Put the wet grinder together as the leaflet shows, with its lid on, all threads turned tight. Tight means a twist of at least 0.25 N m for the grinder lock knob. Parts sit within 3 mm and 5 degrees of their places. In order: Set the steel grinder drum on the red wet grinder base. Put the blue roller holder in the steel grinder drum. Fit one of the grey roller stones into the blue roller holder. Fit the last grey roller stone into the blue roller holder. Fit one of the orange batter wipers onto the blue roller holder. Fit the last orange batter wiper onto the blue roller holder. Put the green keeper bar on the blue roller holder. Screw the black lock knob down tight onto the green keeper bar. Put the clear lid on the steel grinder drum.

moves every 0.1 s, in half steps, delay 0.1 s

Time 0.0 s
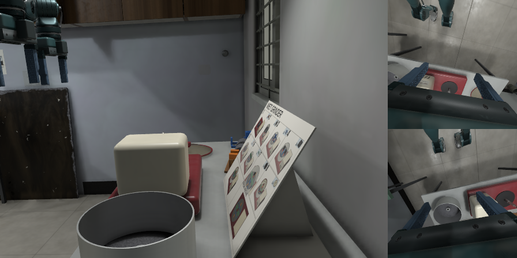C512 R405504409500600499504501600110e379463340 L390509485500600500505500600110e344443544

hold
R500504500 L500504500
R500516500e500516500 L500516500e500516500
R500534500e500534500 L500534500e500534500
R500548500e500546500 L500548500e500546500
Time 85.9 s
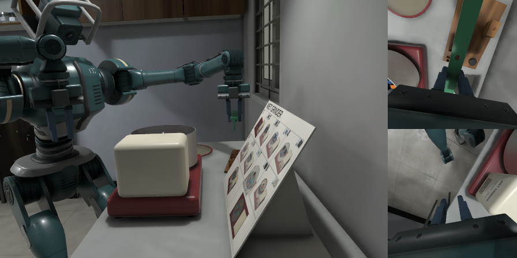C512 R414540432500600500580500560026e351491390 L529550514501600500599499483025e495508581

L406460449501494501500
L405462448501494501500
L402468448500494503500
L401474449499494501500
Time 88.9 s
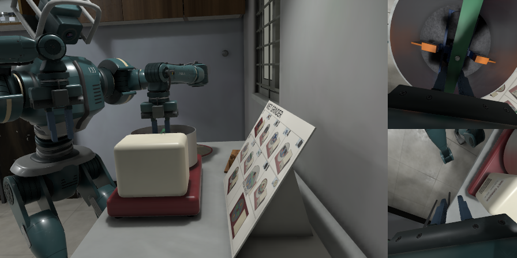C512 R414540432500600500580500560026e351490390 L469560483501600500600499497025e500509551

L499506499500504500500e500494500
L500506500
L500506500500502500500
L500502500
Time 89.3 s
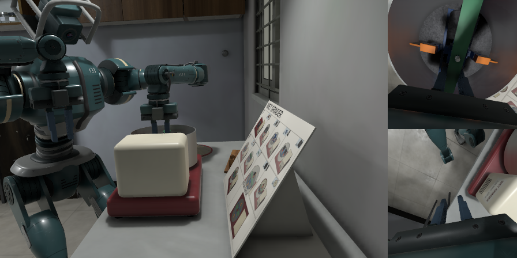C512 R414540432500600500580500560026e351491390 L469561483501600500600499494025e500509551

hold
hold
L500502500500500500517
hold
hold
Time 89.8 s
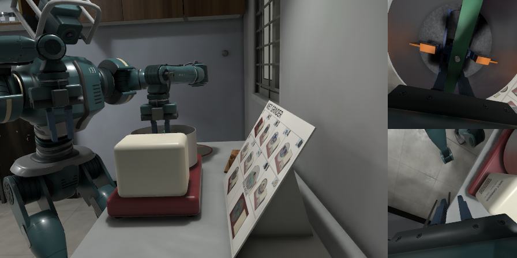C512 R414540432500600500580500560026e351490390 L469561483501600500600499494030e500509551

hold
hold
hold
L500484500
L500464500
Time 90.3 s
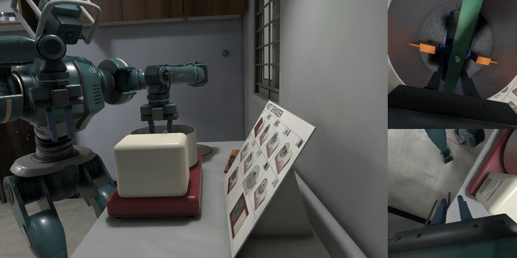C512 R414540432500600500580500560026e351490390 L469561483501600500600499494042e500509551

L506434502
L517416505500496500503
L549426514500488500500
L584448523500480500500
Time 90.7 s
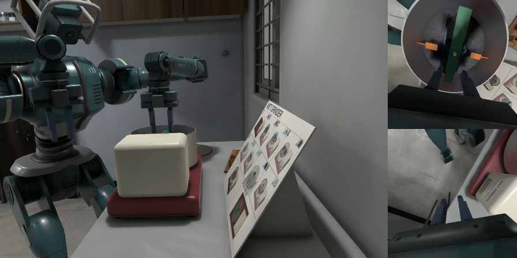C512 R414540432500600500580500560026e351490390 L470549483501600500600499495045e499503552

L604470531500476500500
L608484532500476500503
L611490532500476500500e496498544
L612492533500474500500
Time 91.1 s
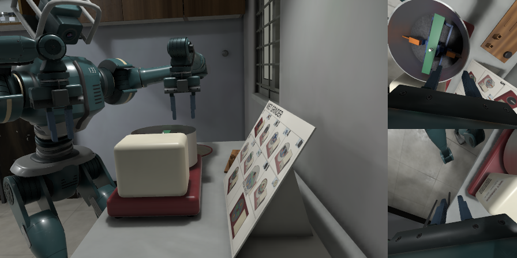C512 R414540432500600500580500560026e351490390 L490541489501600500599499511048e499502562

L611490532500474500500
L612492533500474500504
L611492532500474497500
L611490532501474499500
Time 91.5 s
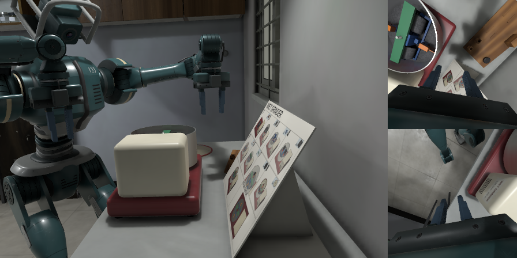C512 R414540432500600500580500560026e351490390 L514539496500600500596500529052e498502567

L611490532501474499500
L614492532501474499500e503488473
L612504530499474499500e504488466
L605520526499476499503
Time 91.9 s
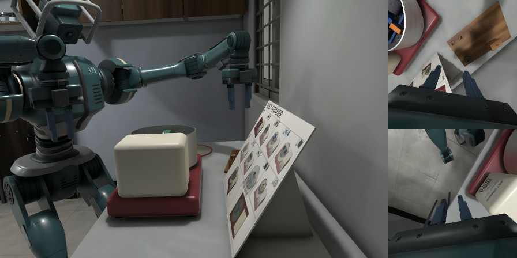C512 R414540432500600500580500560026e351490390 L537538503499600501588500547052e498501565

L585552522500482497500
L559584515501488499500
L532606507501494499500
L511614499
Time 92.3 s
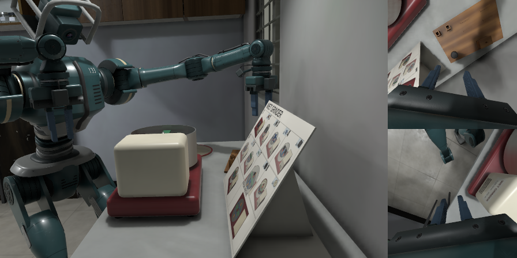C512 R414540432500600500580500560026e351491390 L554548508499600500581500559055e499504558

L501612499
L499604499e499538507
L500576500
L501544499
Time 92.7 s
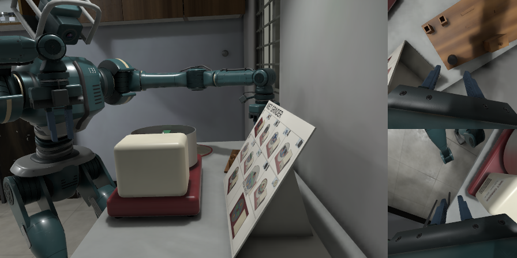C512 R414540432500600500580500560026e351491390 L556571508500600501581500559055e500514558

L500520497
L499510499
hold
hold
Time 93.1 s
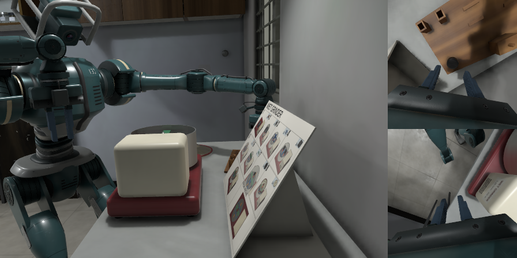C512 R414540432500600500580500560026e351491390 L556577508500600501581500559055e500516558

hold
L500510500
L500522500
L501542499
L503554500499500499500
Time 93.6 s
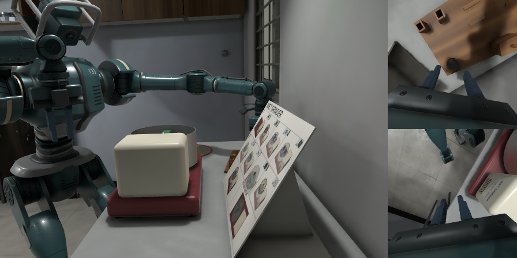C512 R414540432500600500580500560026e351491390 L556580508500600501581500559055e500517558

L501558501
L501550501
L501538499
L500528500
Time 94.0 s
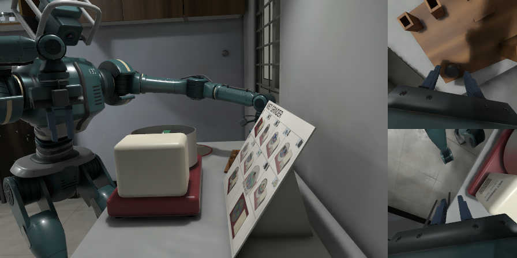C512 R414540432500600500580500560026e351491390 L556591508500600500581500559055e499522556

hold
L499504499
L500502500500500500466
L500502500
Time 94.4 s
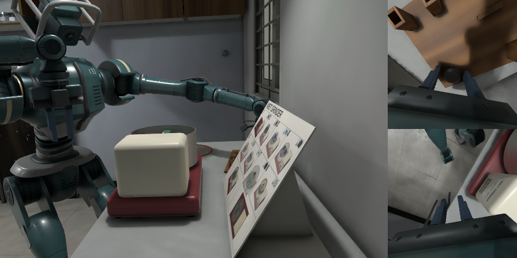C512 R414540432500600500580500560026e351491390 L556594508501600500581500559055e499524555

hold
hold
hold
hold
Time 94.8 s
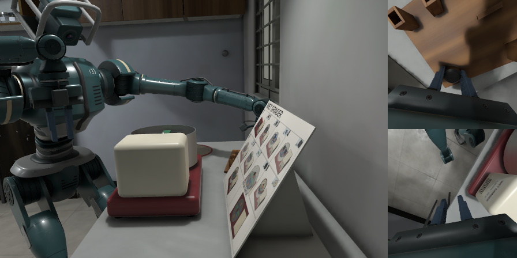C512 R414540432500600500580500560026e351491390 L556594508500600500581500559035e499524555

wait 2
L500486500
L500466500
L500434500
L499410501e505458512
L497392500499498501500e502446515
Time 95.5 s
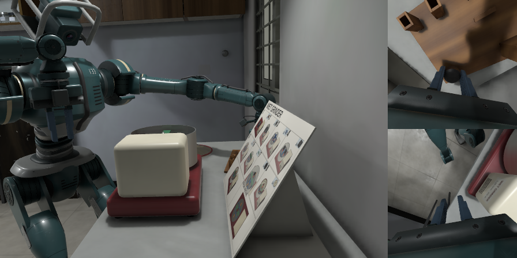C512 R414540432500600500580500560026e351491390 L556588508501600500581500559035e499521557

L494388500
L492388500501496501500
L489386498500494500500
L474392496500486500500
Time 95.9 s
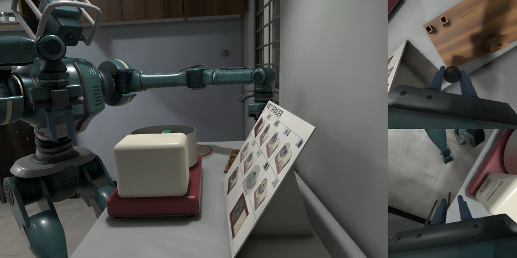C512 R414540432500600500580500560026e351491390 L555564508500600500580500561035e500511560

L457404494500476500500
L428440487501458501500e494474534
L401476482500444503500
L387498480500436503500
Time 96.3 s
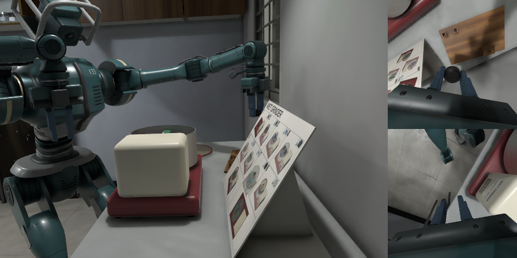C512 R414540432500600500580500560026e351491390 L546545506501600500567500574035e499504564

L384504480500434503500
L387504480500434503500
L385504478499434501500
L387502480499434501500e498494506
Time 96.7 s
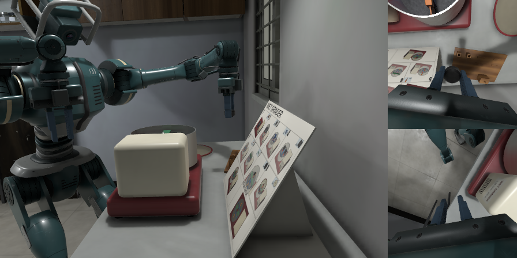C512 R414540432500600500580500560026e351491390 L523544502501600500527499596035e497504572

L385502478500434503500e499490501
L385504478500434503500e501488490
L387504477499434501500
L384504477499432501500
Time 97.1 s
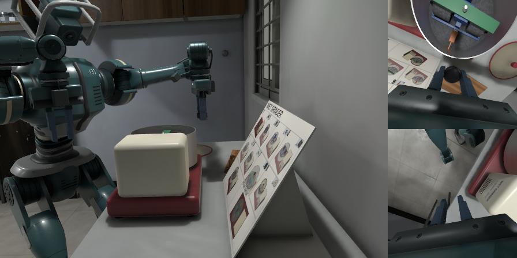C512 R414540432500600500580500560026e351491390 L499545498502600501480500598035e497502572

L388502478499434501500
L401502482500442503500
L418506484500452503500
L448514489500468503500
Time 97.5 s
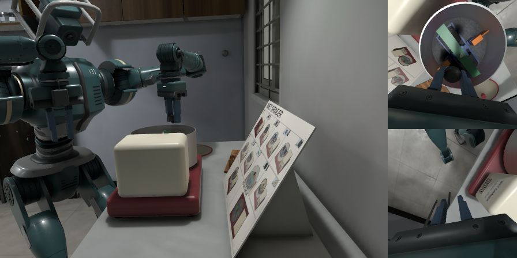C512 R414540432500600500580500560026e351491390 L476545494502600501439501579035e498500565

L477520496499484501500
L493518499
L499510499
hold
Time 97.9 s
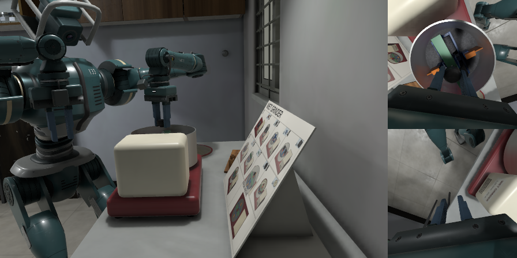C512 R414540432500600500580500561026e351491390 L469548493501600500427500569035e498500561

hold
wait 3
L501508501
L501516501503500500500
L501522501
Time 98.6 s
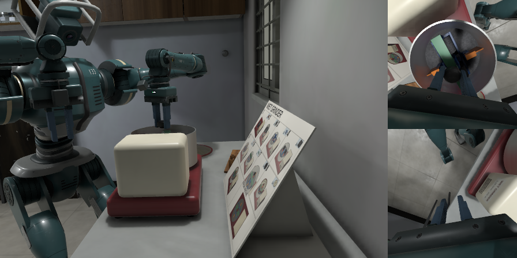C512 R414540432500600500580500560026e351491390 L469549492501600500427501569035e499500561

L500522500
L500520500
L500516500
L500510500
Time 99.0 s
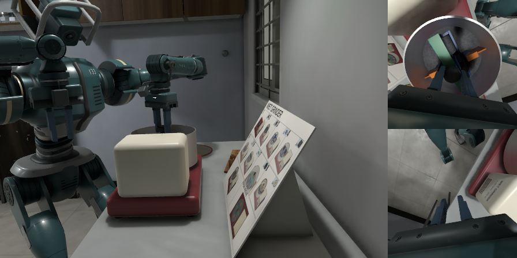C512 R414540432500600500580500560026e351491390 L469554493501600501428500569035e499502561

hold
hold
L500504500500546500500e500500500
L500504500500592500500
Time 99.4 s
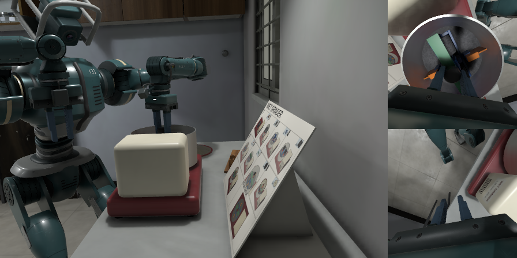C512 R414540432500600500580500560026e351491390 L469554493501600501429500571035e499503561

L500504500500614500500
L501504501500614500500
L501504501500616500500e500504506
L501504501500618500500
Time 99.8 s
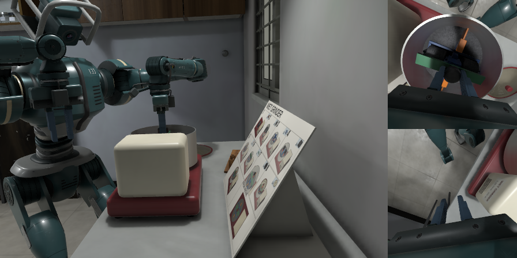C512 R414540432500600500580500560026e351491390 L469554493501600501501499600035e499504561

L501504501500618500500
L501504501500616500500
L501504501500616500500
L501504501499616499500e499506504
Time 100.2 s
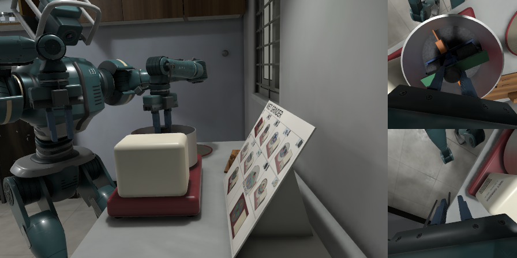C512 R414540432500600500580500560026e351491390 L469554493501600500575499566035e499506562

L501504501499616499500
L501504501500616500500
L501504501501618499500
L501504501501616499500e502504504
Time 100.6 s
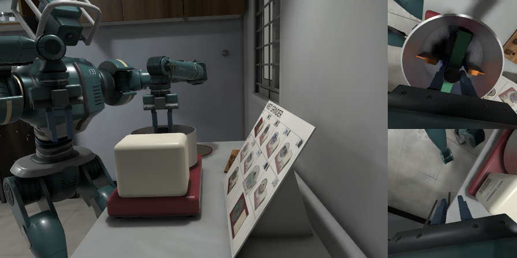C512 R414540432500600500580500560026e351491390 L469555493500600498599500490035e499507563

L503504500500614500500
L503504500500616500500
L503504500500618500500
L503504500499616499500e500504500
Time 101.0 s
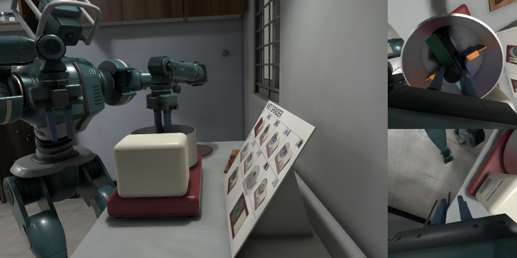C512 R414540432500600500580500560026e351491390 L469555493499600499560500420035e499509562

L503504500499616499500
L503504500499616499500
L503504500499616499500
L503504500499614499500
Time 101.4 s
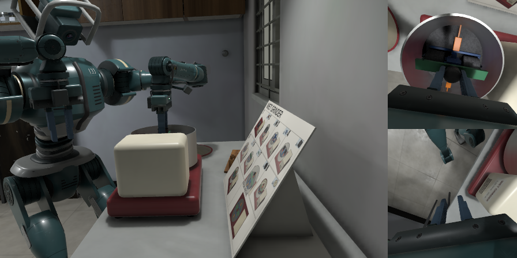C512 R414540432500600500580500560026e351491390 L469555493498600500481500402035e499510562

L503504500499616499500e500504497
L501504499500616500500
L501504499500616500500
L501504499500618500500e501504499
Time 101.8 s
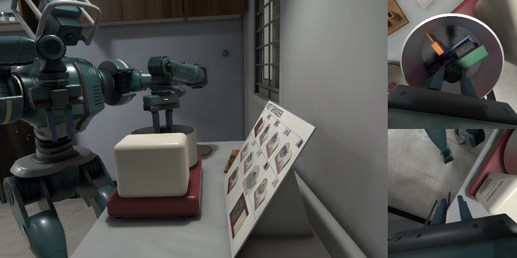C512 R414540432500600500580500560026e351491390 L469555493499600502416500446035e500511560

L501504499500618500500
L501504499500608500500
L501504499500570500500
L501504499500528500500
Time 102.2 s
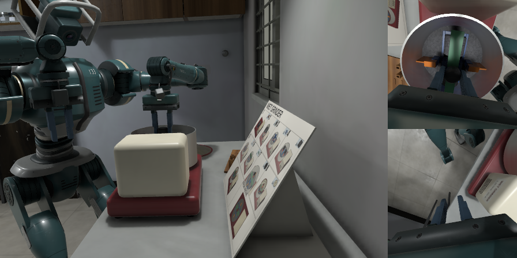C512 R414540432500600500580500560026e351491390 L469555493500600502402500521035e500512559

hold
hold
L501504499500454500510
L503502500500408500500
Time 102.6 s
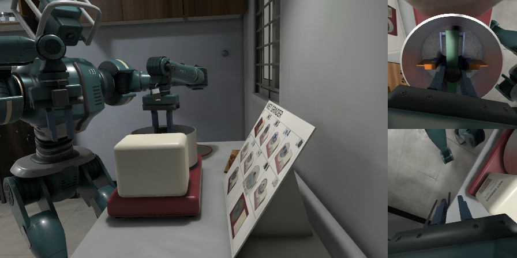C512 R414540432500600500580500560026e351491390 L469555493500600502403500524035e500512559

L503500500500386500500e499488507
L500498500499384499500
L500500500500384500500
L500500500500384500500
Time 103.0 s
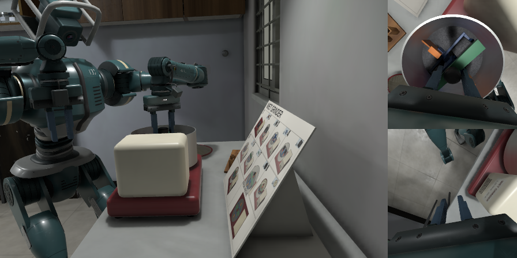C512 R414540432500600500580500560026e351491390 L469555493499600501416500446045e500511560

L501500501500384500500
L501498501500384500500
L500500500500384500500e500492508
L499500501500384500500
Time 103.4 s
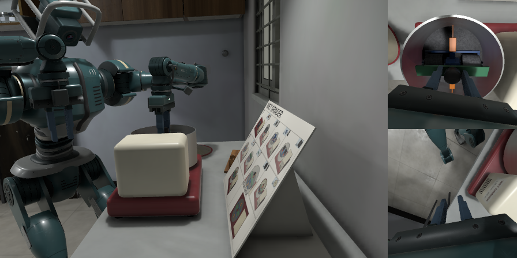C512 R414540432500600500580500560026e351491390 L470555493498600500484500401045e499511562

L499500501500384500500
L499500501500384500500
L500500500500384500500e499488501
L500500500500382500500
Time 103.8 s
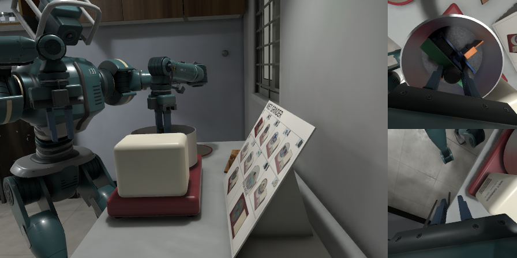C512 R414540432500600500580500560026e351491390 L470555493499600499562499421045e499509562

L500500500500382500500
L499500501500384500500
L500500500500384500500
L499498499499386501500e499486499
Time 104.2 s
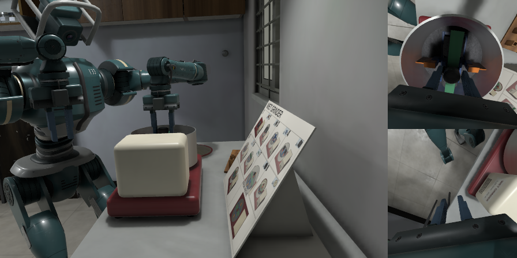C512 R414540432500600500580500560026e351491390 L469555493501600499600499494045e499508563

L499500499499384501500
L499500501500384500500
L500500500500384500500
L500498500500384500500
